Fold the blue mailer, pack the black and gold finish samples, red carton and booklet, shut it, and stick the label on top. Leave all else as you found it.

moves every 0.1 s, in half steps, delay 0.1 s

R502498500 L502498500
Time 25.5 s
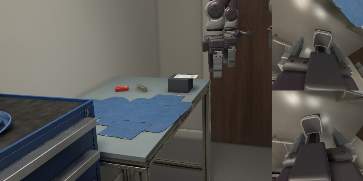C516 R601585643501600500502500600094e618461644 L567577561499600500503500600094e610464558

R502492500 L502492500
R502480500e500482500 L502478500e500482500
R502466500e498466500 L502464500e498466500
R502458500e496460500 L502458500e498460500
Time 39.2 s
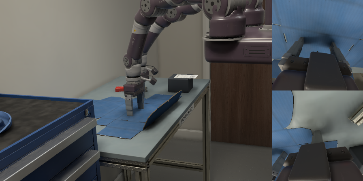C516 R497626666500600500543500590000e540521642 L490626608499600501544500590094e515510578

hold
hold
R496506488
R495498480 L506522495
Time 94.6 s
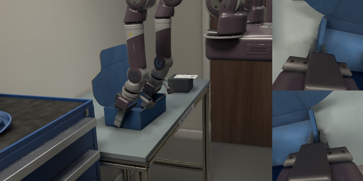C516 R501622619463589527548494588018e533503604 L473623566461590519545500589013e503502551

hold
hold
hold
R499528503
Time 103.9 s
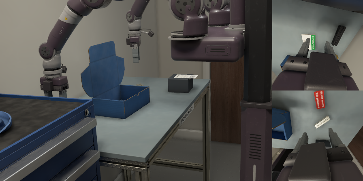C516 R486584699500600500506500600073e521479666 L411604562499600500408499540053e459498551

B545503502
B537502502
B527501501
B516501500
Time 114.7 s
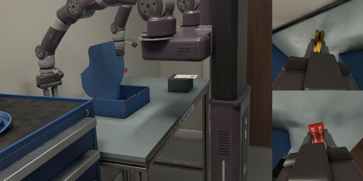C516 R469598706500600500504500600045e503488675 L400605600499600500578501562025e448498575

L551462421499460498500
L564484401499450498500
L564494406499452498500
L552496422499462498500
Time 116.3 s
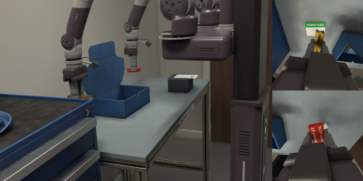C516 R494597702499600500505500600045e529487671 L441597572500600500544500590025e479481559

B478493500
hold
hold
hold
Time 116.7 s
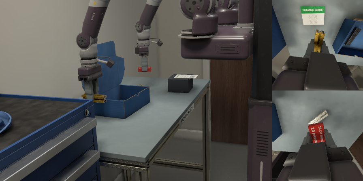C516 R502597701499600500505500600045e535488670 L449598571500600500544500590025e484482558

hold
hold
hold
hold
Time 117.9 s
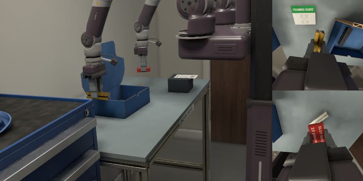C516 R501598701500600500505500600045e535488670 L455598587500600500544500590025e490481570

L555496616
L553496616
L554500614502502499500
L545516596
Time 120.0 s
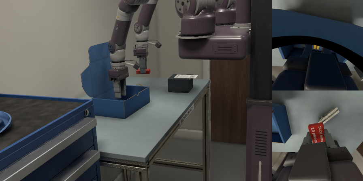C516 R500597682500600501517500599045e531481660 L473607624499600501547500588052e500493591

R469496384498522501500 L477448418499540498540
R458496387498522501500 L468474391499554498519
R451496388497522499500 L465490375499562498500
R447496388498522501500 L462496368498566501500
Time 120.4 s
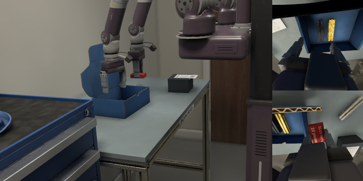C516 R492597658500600500533500594045e525480645 L466600603500600501576499565094e495482578

R449502392498520501500 L459496371498566501500
R461524414498516501500 L448500385498566501500
R473548444498510501500 L430506405498568501500
R487576473 L411512429498568501500
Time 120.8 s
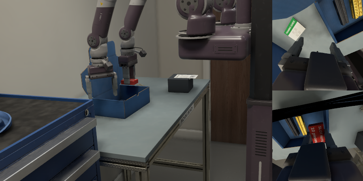C516 R483602639500600501544499590045e518486633 L454600579500600501598500520094e486482563

R497592493 L395516450498564501500
R501586502 L399516468498556501500
R501566502 L415514480499546503500
R503540501 L451508490499526503500
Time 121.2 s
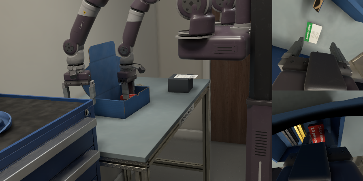C516 R482620638500600500544500590045e515502633 L433604571501600500598499478094e477493557

R504520500501500502509 L485500496
hold
R503502501
R501500502
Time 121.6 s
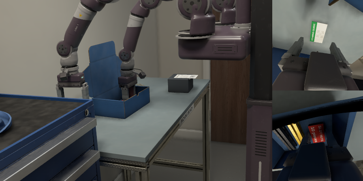C516 R482623638500600500544500590054e515504633 L431604570500600500597500475094e476495557

hold
hold
hold
hold
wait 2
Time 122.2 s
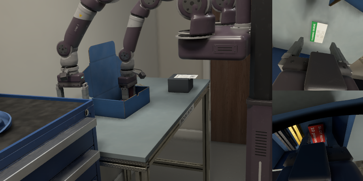C516 R482623639500600500544500590054e515504633 L430604570500600500597500475094e476495557

R503498501 L503498501
hold
L503498501
R503498501
hold
R503494501 L503502501
R503470501 L504528503500502500500
R503442501 L504554503
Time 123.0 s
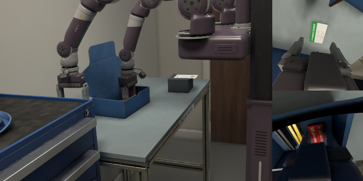C516 R482621639500600500544500590054e515502633 L431607571500600500597500474094e476497557

R501420502 L504570503
R503410505 L504574503
R513418523 L503566501
R523436544 L503550501501500502474
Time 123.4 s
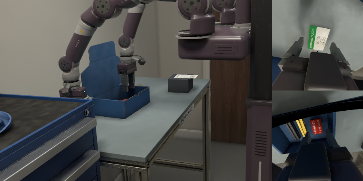C516 R483603641499600500544500590054e519486634 L431622571501600500596499474094e474511558

R536464571 L503526501
R546484593 L503508501
R552494604
R551498608
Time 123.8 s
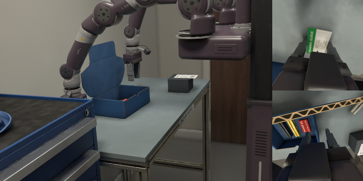C516 R492598659499600500544501590054e525481646 L431626571500600500596500474070e474515558

R552498610
R552498606
R546498591
R535498574
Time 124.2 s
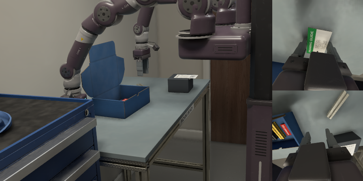C516 R502598681499600499544501590054e532481661 L431626571500600500596500474070e474515558

R522498543
R509498514 L502500499
hold
hold
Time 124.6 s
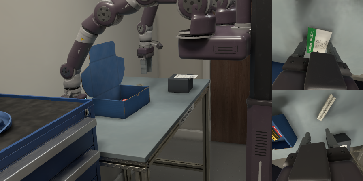C516 R505598687499600500544501590054e534482664 L431626571500600500596500474070e474515558

hold
hold
R499498498
hold
hold
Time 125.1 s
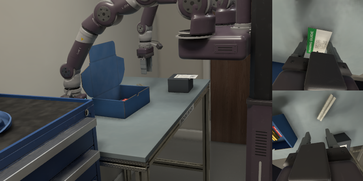C516 R504598687500600500544500590054e534482664 L431626571500600500596500474070e474515558

hold
L502470499
L502438499
L504410498
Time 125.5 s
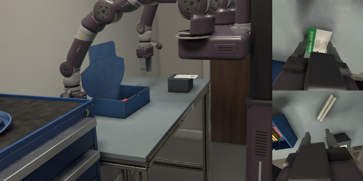C516 R504598687500600500544500590054e534482664 L431620571500600500596500474070e475508558

R504498498 L511400499500498500500
L528410502500488500500
L550430507499474498500
L582458514499456498500
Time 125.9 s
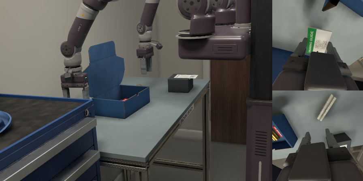C516 R505598687500600500544500590054e534482664 L436602572499600500599501483070e479489558

L604480524499442498500
L600490543499434498500
L585494563499432498500
L564498585499434498500
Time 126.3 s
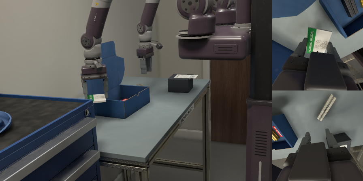C516 R505598687500600500544500590054e534482664 L456599581499600500595501530070e488480565

L548498601502434499500
L540498612502434499500
L536498618502434499500
L534504614502436499500
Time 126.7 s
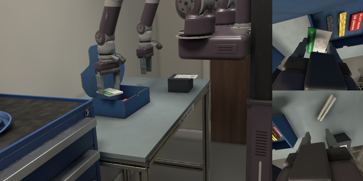C516 R504598687500600500544500590054e534482664 L465599605499600499570501572070e495483580

L528514602502444499500
L519544568502462499500
L509572533502480499500
L503576512
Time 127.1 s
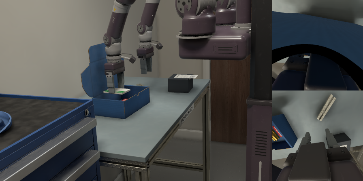C516 R505598687500600500544500590054e534482664 L469608621500600499545501589070e498495590

L501564502
L502544499
L501522497501500502509
L502508499
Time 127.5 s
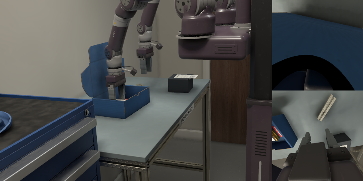C516 R504598687500600500544500590054e534482664 L469619621500600500545500589071e497504591

hold
L501498497
hold
hold
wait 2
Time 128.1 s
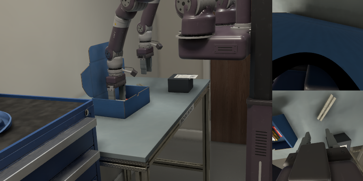C516 R505598687500600500544500590054e534482664 L470619621500600500545500589079e497504591

R501498497
L500498496
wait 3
R501464497500478500500 L501468497
R501428497500454500486 L500436496
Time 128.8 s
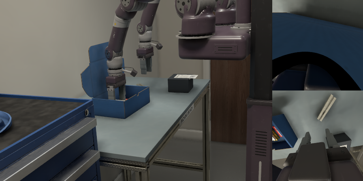C516 R505598687500600500542500591054e535480663 L469618621500600500545501589079e497502591

R503402496502438499500 L499416485500506500500
R499390494502428499500 L496412469500518500461
R491398480499424498500 L487422440500536500500
R481416465499422498500 L478436411499554498500
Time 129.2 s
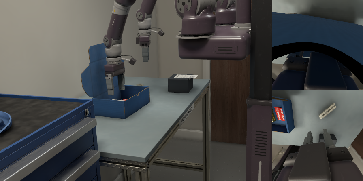C516 R504577686499600500495499600040e540464657 L468601617499600500553500585061e498485584

R468440442500422500500 L473448391499566498500
R460462424500422500500 L471452383499572498500
R455480415500428500500 L471454388499572498500
R453490420500436500500 L473450400500572500500
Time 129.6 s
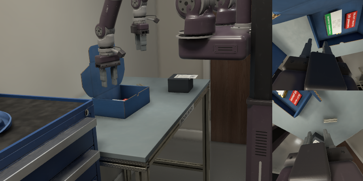C516 R497566673500600500440500580040e539459647 L462589594500600501587500549040e495472569

R437492450494442505500 L476444427498572501500
R418494486486448509500 L478434462498574501500
R418502514483464510500 L477422513498574501500
R430508529485482510500 L474418552500570500500
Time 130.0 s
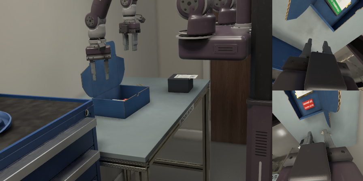C516 R482564665497600494413501549040e532465647 L456576581500600501600500496040e497463561

R460506523490492507500 L457440567505556497500
R489502510 L437470563513542494500
L428492550516526492500
L432504534517514494500
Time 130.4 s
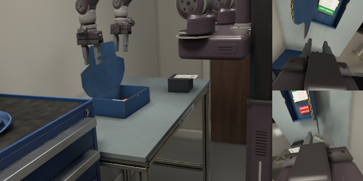C516 R474566669494599487410500544040e529470650 L446566595504600506591499459040e491467565

R501498497 L460506519512508497500
L487502506
hold
hold
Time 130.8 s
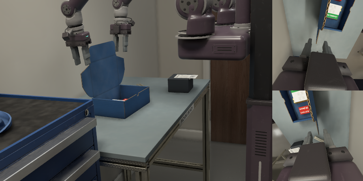C516 R474566668494599488410500544040e529470650 L438567598507599512589499455040e487472565

hold
hold
L500500500
hold
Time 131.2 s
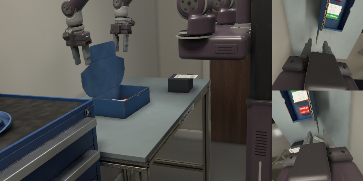C516 R474566668494599487410500544040e529470650 L438567599507599512589500455040e487472565

hold
hold
R499524498 L501524502
R496550500 L499550503
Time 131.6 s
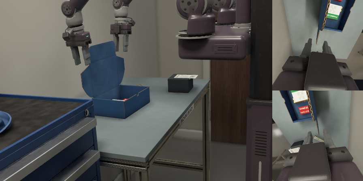C516 R474567668494599488410500544040e528471650 L438569599507599512589500455040e487474566

R497558499 L498558501
R500550500500500500460 L502548499500498500460
R504528498 L504528498
L504506498501500502500
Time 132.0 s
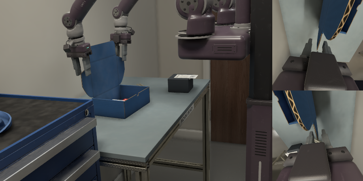C516 R473578668495599487410501544003e526478652 L438580599507599512590499456007e484480567

R504498498
R502498499501504502500 L502498499500496500500
R507498497501520502500 L507498497500480500500
R514498491501540502500 L517498494500462500500
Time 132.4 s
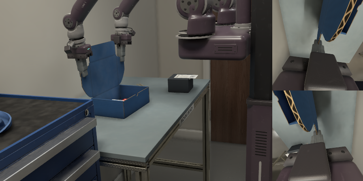C516 R474578668494599488413501550002e526477651 L438580599505599513592500461002e485479567

R521498483500560500500 L527498492500440500500
R524498475500574500500 L535498494499424498500
R522498472500582500500 L535498499499418498500
R519498469500582500500 L535498503499420498500
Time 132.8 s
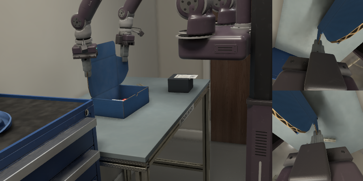C516 R478578664488599493451500587002e529471648 L444580598497599514599501513002e490473566

R514498469500574504500 L536500505501426502500
R514500469502566508500 L536502505504434505500
R514502469503556512500 L536504505506444508500
R517506470506548517500 L535506503510452511500
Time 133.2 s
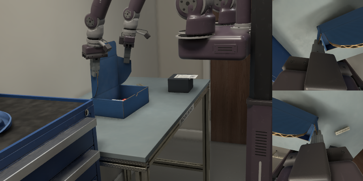C516 R481579658481598503500497600002e531466642 L451580599485598514580504560002e496468568

R519510471503538525500 L536512501517462516500
R522514472501530530500e506494490 L535516499520470519500e530502497
R521516474499524529500 L532518498524474517500
R518516474496524529500e499506494 L530520499525476515500e533526486
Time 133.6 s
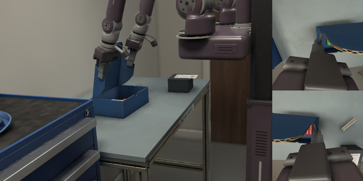C516 R485582653462592512523496597002e533465637 L457583598467592522563504577003e502467567

R517518474496528529500e493508499 L534520506526472512500e532530498
R515520475502534528500 L532522507522468518500
R514524478507532530500 L529526504520470524500
R517528481511518532500 L526532499520482528500
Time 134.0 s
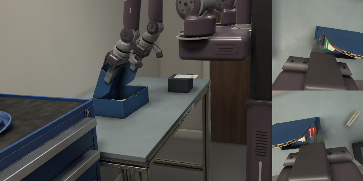C516 R489587648447581526546501589002e528471631 L463588599447580527543499590002e509474571

R521534483514506535500 L523538493519494531500
R521536488517502536500 L521540492518500533500
R517530490516500528500 L517534494515500526500
R508514494509498514500 L510518498506500513500
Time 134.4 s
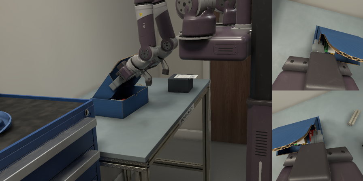C516 R493594645430561536549504587002e524490625 L467595598429561535541496591002e511490575

hold
hold
L507498497497500499522
L514488493
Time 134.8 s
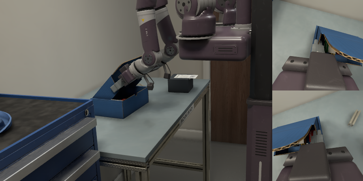C516 R493594645429560536548504588002e523492624 L468595597428560535541496591016e512491576

Re518498496 L534462484499502498500
L548438471499504494500
L525432446488508470500
L491434429474510446500
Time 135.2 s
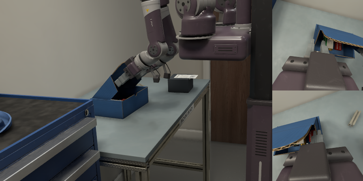C516 R493594645429561536548503588002e526491624 L475584591435568535543495590024e514476569

L481424445468508438500
L491414476468506442500
L500440496478502464500
L500474500
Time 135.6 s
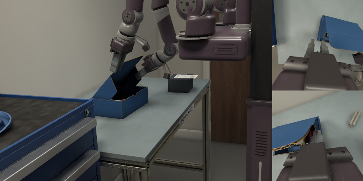C516 R493594645429561536548503588002e526491624 L472569584467592521545496589024e517453556

L501490506497500495476
L509470529488500479500
L518446558478500464500
L530458587477500466500
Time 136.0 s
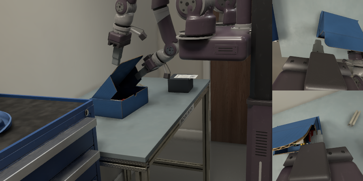C516 R493594645429561537548503588002e526491624 L474563590481597512544497590000e517449559

L543486608481500474500
L543508606485500478500
R503498501499500503522 L537520591491500482500
R505494497 L523532553497500488500
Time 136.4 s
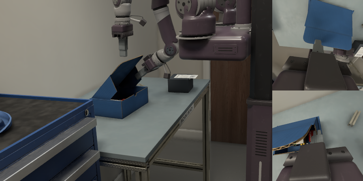C516 R493594645429560536548503588004e526491624 L482564612498600500544501590000e515456574

R512484492 L510538517
R531460481500498500500 L501528502
R551444482498498496500
R551460529492498479500
